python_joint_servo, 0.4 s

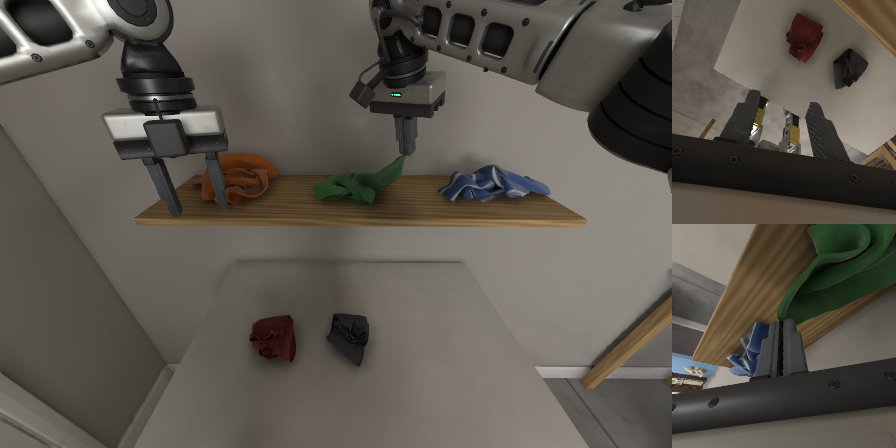R joints 116 9 -95 49 -92 103 -102, 590 -135 1252, 27 -26 -93, 67 74 -1, 3. L joints 118 42 -91 94 112 -106 74, 433 194 1214, 0 0 -100, 33 -94 0, 49. Torso joints 473. Base. Head 0 32. Camera 129 0 1368, 85 0 -53, 0 -100 0
right.servo_j([2.032, 0.160, -1.660, 0.857, -1.604, 1.806, -1.782])
right.gripper.move(0.003)
left.servo_j([2.052, 0.734, -1.583, 1.633, 1.954, -1.849, 1.290])
left.gripper.move(0.049)
torso.move(0.473)
base.move(0.000, 0.000, 0.000)
head.move(-0.001, 0.560)

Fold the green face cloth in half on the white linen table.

right.servo_j([2.039, 0.156, -1.659, 0.854, -1.601, 1.816, -1.773])
